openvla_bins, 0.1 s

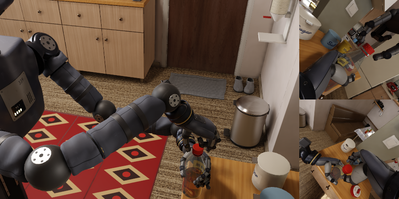R 142 138 863, 0 82 57, 99 -8 12, 42, tips 15 18 124, 24 75 125, 7 76 126, -10 40 66, -21 39 59. L 128 236 897, -41 58 -70, -91 -24 34, 29, tips 16 -23 122, 21 -70 124, 4 -63 125, -13 -69 121, -28 -99 105. Camera 1714, 0 -82 -58

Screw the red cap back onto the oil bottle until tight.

128 128 128 128 99 108 112 128 128 128 128 128 128 128 128 128 128 128 128 128 128 128 128 128 128 128 128 128 36 128 128 128 128 128 128 128 128 128 128 128 128 128 128 128
